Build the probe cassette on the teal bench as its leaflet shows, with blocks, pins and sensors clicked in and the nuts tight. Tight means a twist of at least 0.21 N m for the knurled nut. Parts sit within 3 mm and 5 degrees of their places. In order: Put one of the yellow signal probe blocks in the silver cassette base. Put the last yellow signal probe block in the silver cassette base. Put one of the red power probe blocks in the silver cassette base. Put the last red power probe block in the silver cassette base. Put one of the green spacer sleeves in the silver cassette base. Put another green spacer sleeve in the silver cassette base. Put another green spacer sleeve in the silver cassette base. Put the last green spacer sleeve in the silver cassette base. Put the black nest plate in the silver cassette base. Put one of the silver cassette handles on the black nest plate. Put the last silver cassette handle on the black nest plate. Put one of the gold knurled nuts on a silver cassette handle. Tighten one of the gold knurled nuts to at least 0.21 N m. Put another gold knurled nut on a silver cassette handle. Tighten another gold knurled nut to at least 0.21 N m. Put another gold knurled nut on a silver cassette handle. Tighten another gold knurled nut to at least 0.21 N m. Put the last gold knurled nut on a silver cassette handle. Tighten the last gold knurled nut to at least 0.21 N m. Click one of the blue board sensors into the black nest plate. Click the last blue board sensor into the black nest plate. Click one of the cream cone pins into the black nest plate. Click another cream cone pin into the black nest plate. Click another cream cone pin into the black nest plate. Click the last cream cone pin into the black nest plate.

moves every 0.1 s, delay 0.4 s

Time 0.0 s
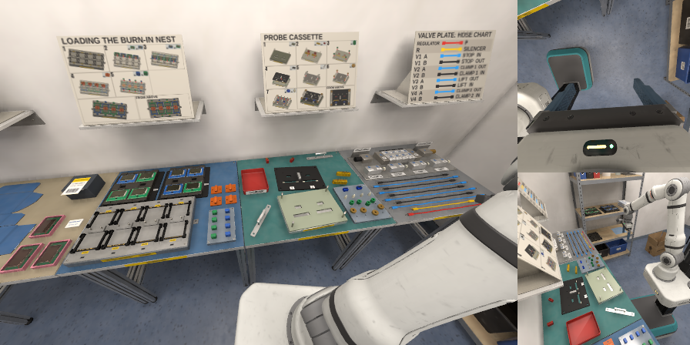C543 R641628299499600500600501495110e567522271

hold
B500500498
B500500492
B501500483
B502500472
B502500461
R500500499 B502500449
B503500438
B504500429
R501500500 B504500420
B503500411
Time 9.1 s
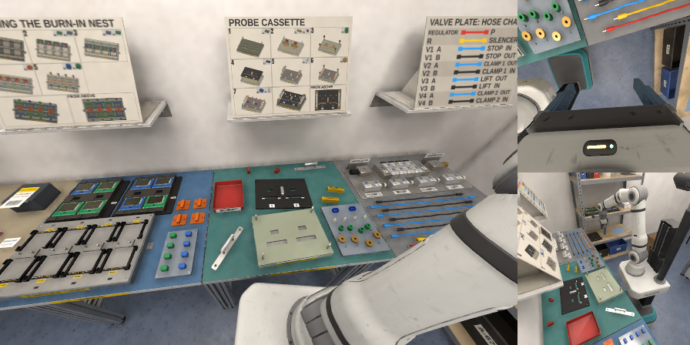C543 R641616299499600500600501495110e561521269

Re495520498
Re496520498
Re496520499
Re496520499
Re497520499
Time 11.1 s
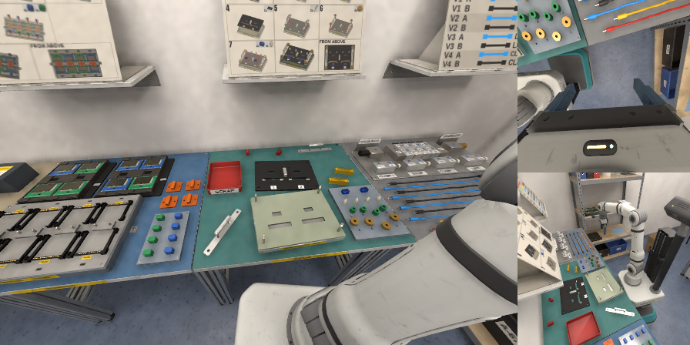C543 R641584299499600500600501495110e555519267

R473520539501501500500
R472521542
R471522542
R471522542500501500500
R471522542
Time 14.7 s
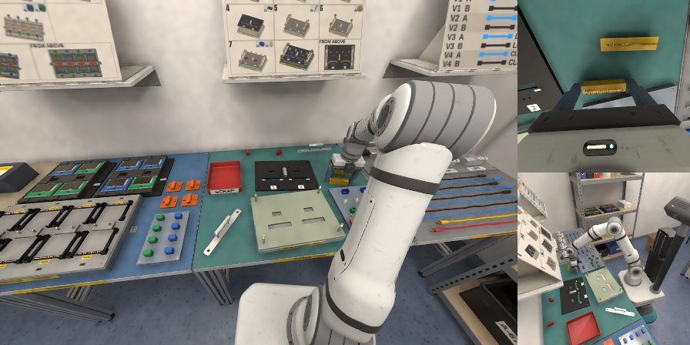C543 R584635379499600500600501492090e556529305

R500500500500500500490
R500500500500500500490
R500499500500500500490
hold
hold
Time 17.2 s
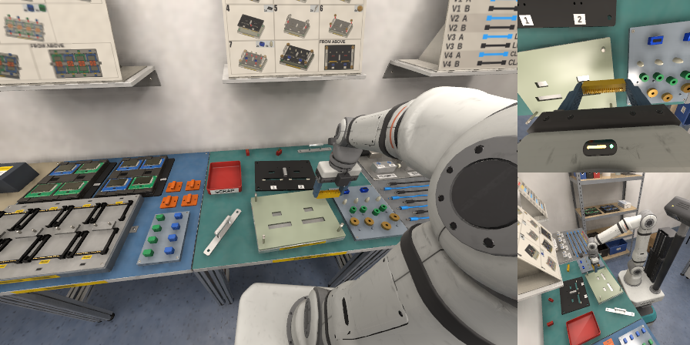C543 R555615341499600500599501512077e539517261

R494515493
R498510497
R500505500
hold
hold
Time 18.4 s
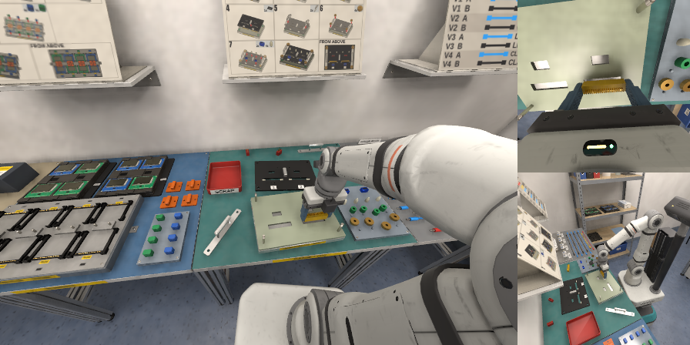C543 R545626328499600500599501516077e538518250

R500505500
R500505499
R500506499
R500506499
R500507499
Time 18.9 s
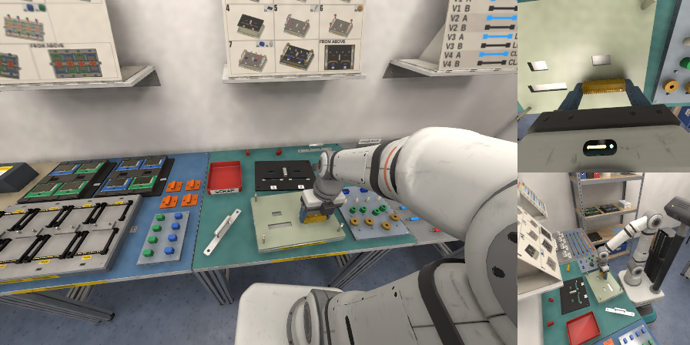C543 R545628328499600500599501516077e538518251

R500508499
R500508499
R500506499
hold
hold
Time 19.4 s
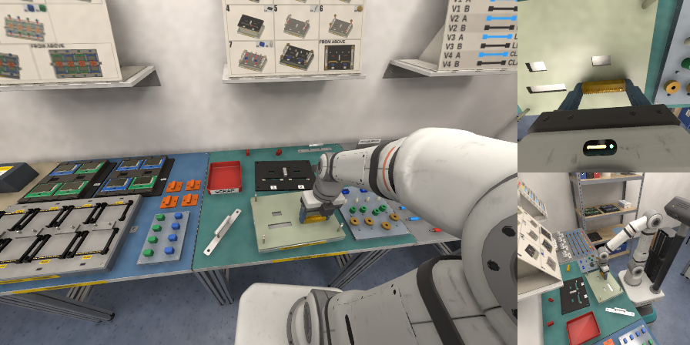C543 R545629328499600500599500516077e538518252

R500504499
R500502499
R500500499
R500498499
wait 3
R500500500
hold
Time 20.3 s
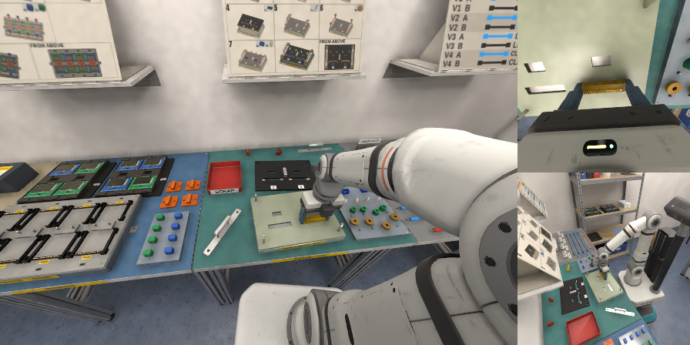C543 R545630328499600500599501516077e538518252

hold
hold
R500500500500500500510
R500500500500500500508
hold
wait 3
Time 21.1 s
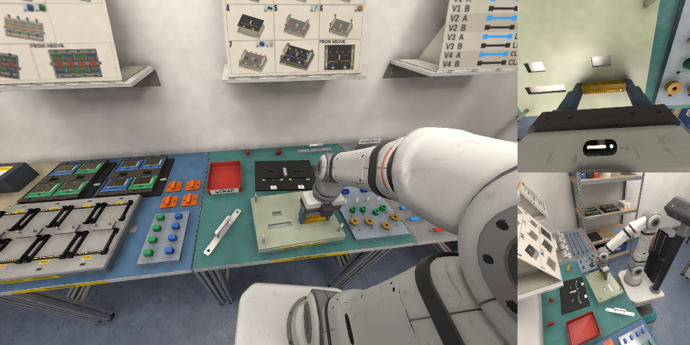C543 R545630328499600500599501516084e538517253

R500492499
R500484500
R500475500
R502471502
R508473509
R515479519500501500505
R523488531500503500500
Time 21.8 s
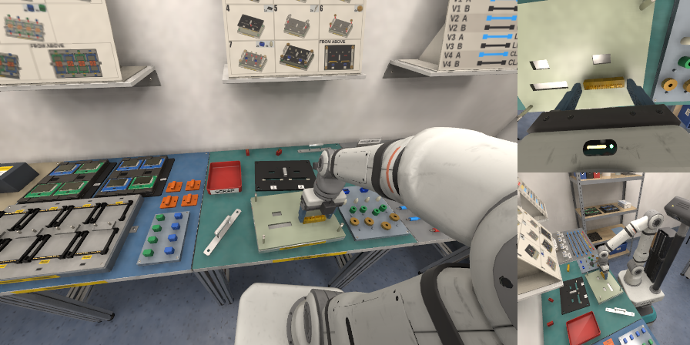C543 R545626328499600500599501516085e538518251

R529495538500505500500
R533500542499506500500
R534502543500506500500
R533503543500507499500
R533503543500507499500
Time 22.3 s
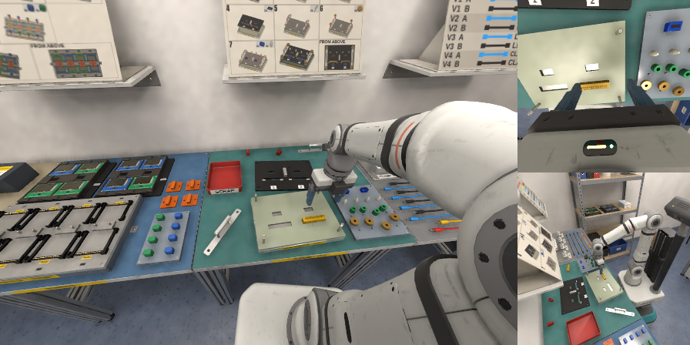C543 R552614337499600500599501513090e538518252

R533504543501507499500
R533503543501507500500
R533503542500507500500
R533504543500506499500
R532505542501506499500
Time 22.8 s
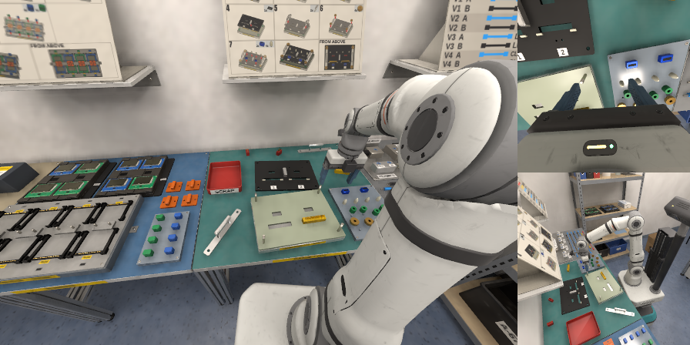C543 R569615360499600499600501501090e544519278

R531506540501506499500
R527510535500505500500
R522513529500504500500
R516516521501503499500
R510517513
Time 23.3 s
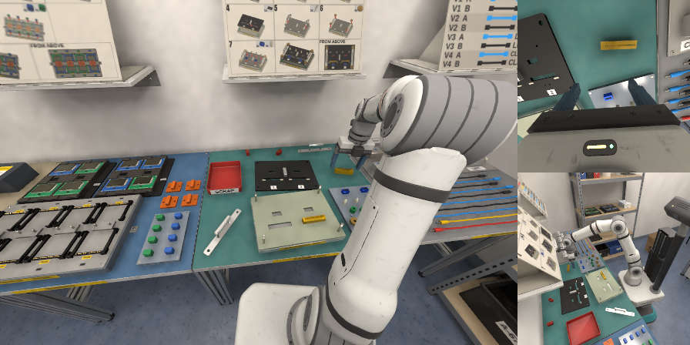C543 R586617383499600499599501489090e554526300

R505514507
R502509503
R500505500
hold
hold
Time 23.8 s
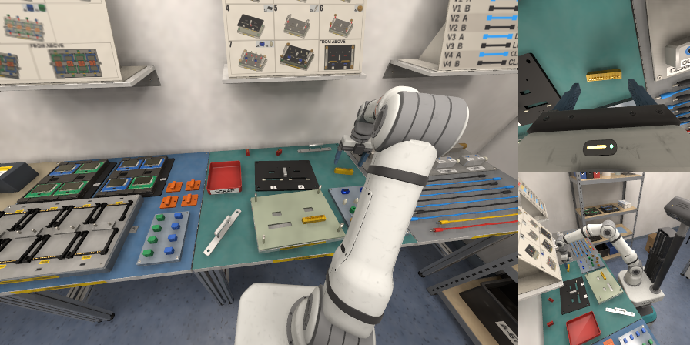C543 R595625395500600499599500484090e562535314

hold
R500505501500499500500
R499511501
R499517501500499500500
R499518500
R500515500
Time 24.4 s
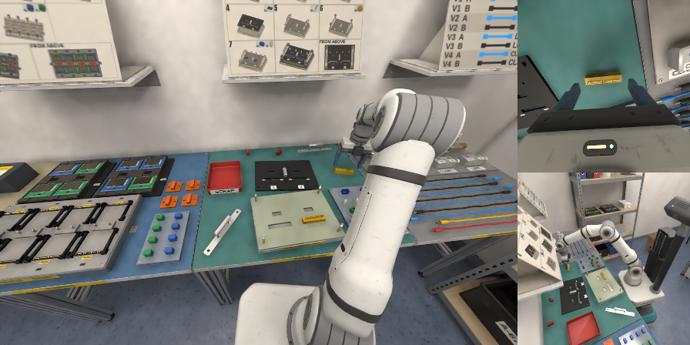C543 R595627395500600500599500484090e562536315

R500509500
R500503500
R500501499
hold
R500500500500500500460
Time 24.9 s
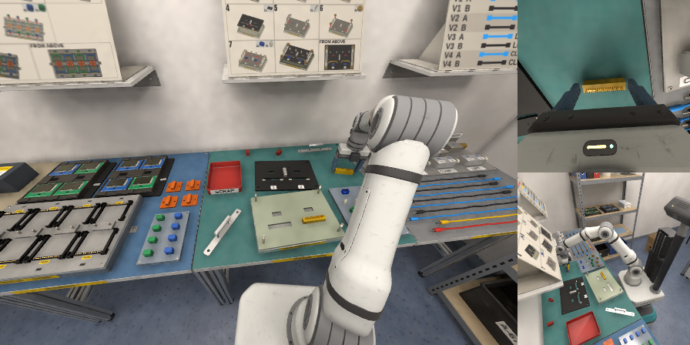C543 R595634395500600500599500486090e563538317

R500499500500500500460
R500499500500500500460
R500499500500500500460
R500500500500500500460
R500500500500500500490
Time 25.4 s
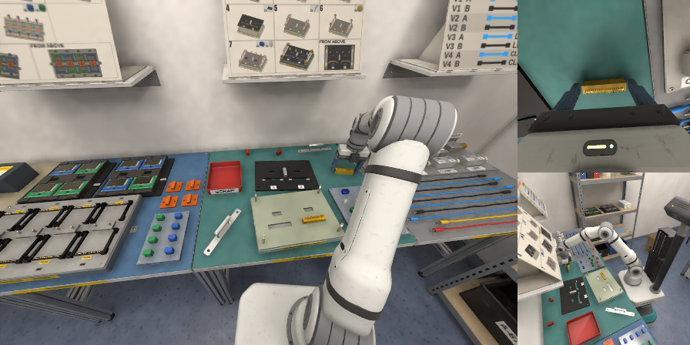C543 R595635395500600500599500486090e563538318

R500500500500500500490
R500500500500500501490
hold
R500500500500500500500
hold
hold
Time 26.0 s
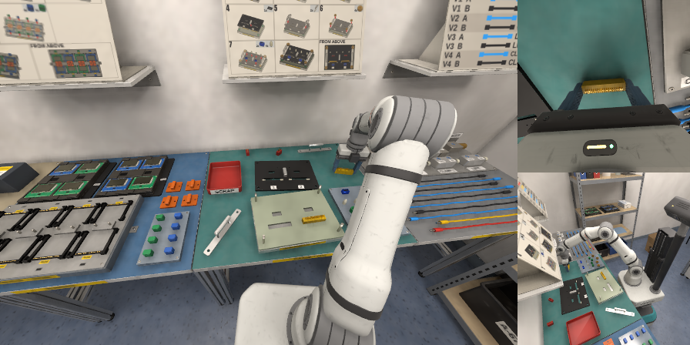C543 R595635395500600500599500486077e563538318

hold
R500494500
R499487499
R497476497
R493468494
R485464487500498500500
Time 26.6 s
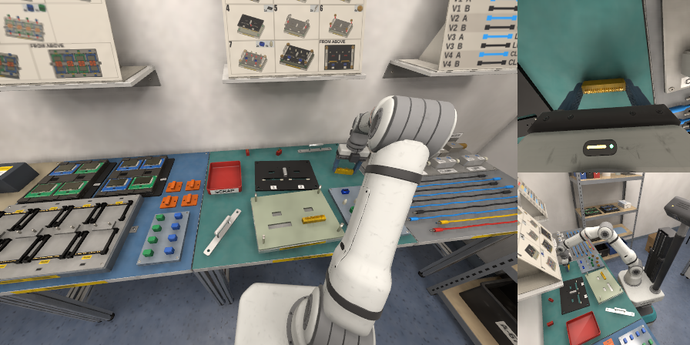C543 R595635395500600500599500486077e563538318

R477464479500497500500
R469471472500496500500
R465480468499496500500
R462488466499495501500
R461494465499495501500
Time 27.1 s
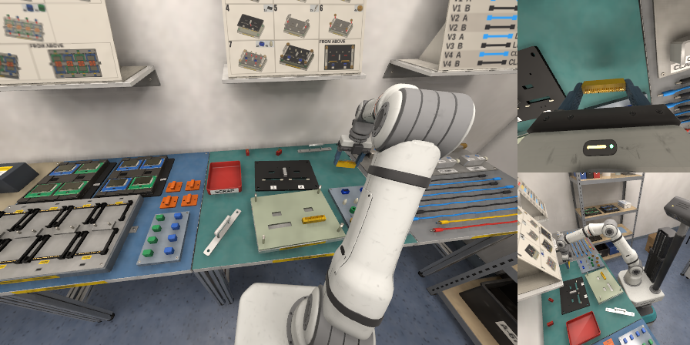C543 R592623392500600500599500487077e560533311

R460497464500495500500
R459499464500496500500
R460499464500496501500
R460499465499495501500
R460499465499495501500
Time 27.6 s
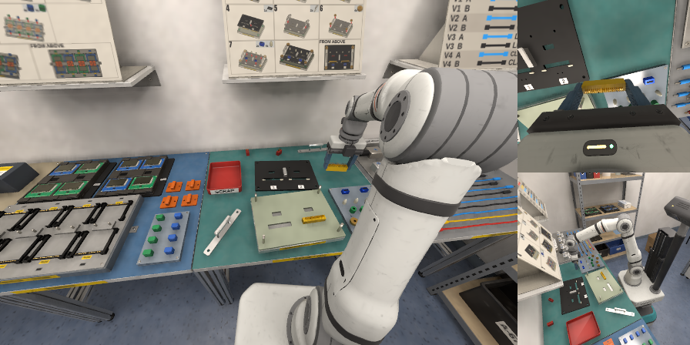C543 R572613374500600500600500495077e549523293

R460499464499496500500
R460499464500496500500
R460499465500495501500
R460500465500495501500
R460501465499495501500
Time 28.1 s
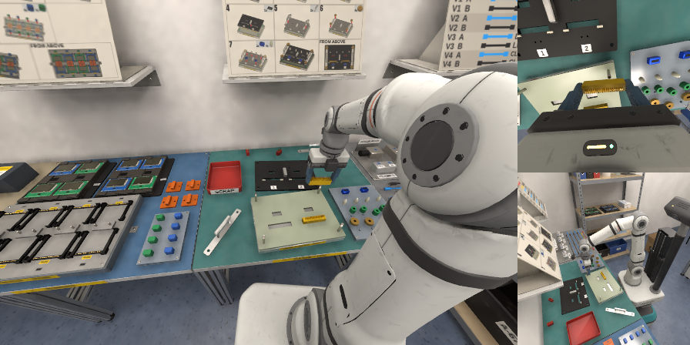C543 R553613357500600500600500503077e541518273

R460504465499496501500
R462507467499496501500
R467513472500497501500
R474518478500498501500
R483520486
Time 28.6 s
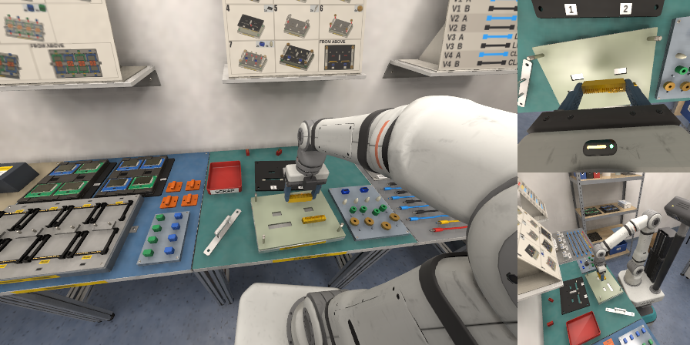C543 R530613336500600500599500512077e540517253

R490519492
R495516496
R498510499
R500505500
hold
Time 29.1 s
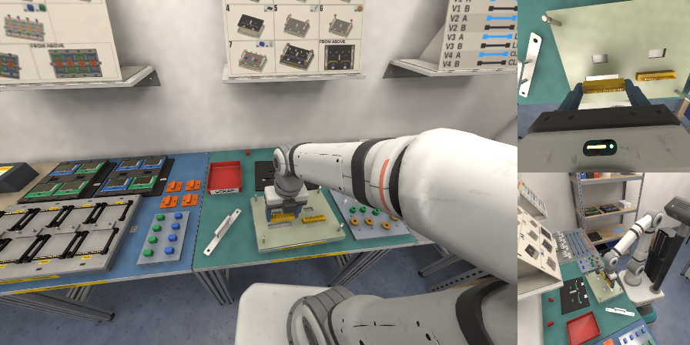C543 R518620324500600500599500516077e544518247

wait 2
R500500500
R501503500500499500500
R502505499501499500500
R501505499
R500505500
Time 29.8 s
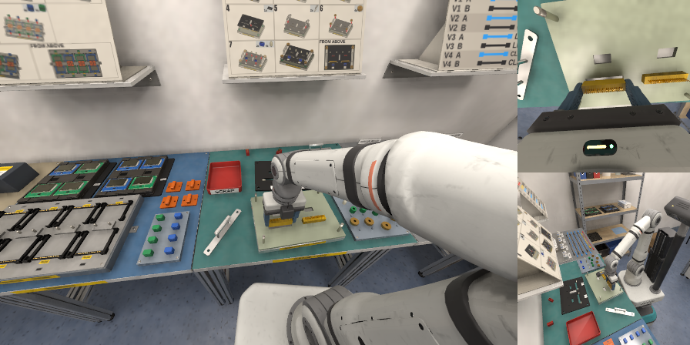C543 R516625323499600500599501516077e543518249

R500506501
R500506500
R500505500
R500505500
R500506500
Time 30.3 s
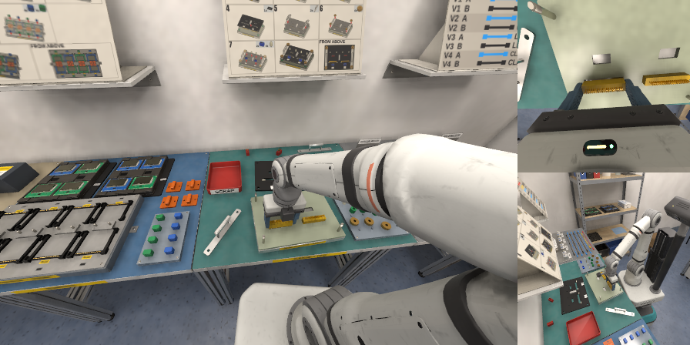C543 R517628323499600501599501517077e543518250

R500507500
R500508500
R500508500
hold
hold
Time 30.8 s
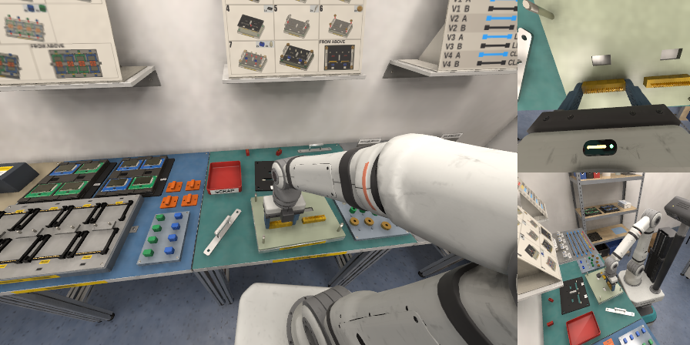C543 R517629323499600501599501517077e543518251

R500504500
R500502500
R500500500
R500498500
R500497500
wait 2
R500500500
hold
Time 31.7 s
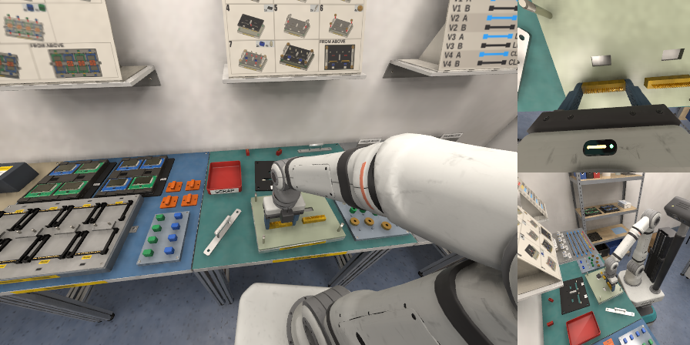C543 R517630323500600500599500517077e543518251

hold
hold
R500500500500500500510
R500500500500500500508
hold
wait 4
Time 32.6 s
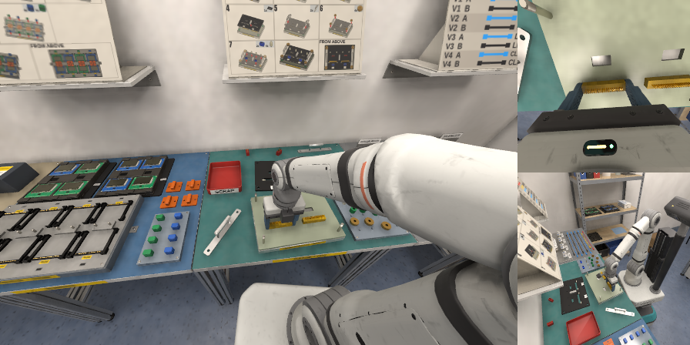C543 R517630323499600501599500517077e543518251

hold
R500492500
R500483501
R500475502
R501473506
R502478518500499500500
R503486532500497500460
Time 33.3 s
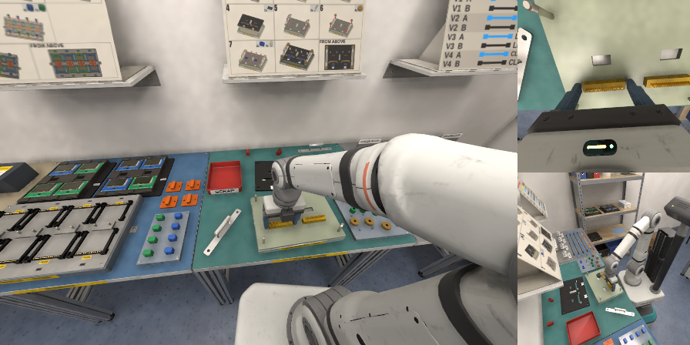C543 R517629323499600500599500517085e543518250

R503495546500494500460
R504501553500491500460
R505505556500489500463
R505506556500488499500
R505506556500487499500
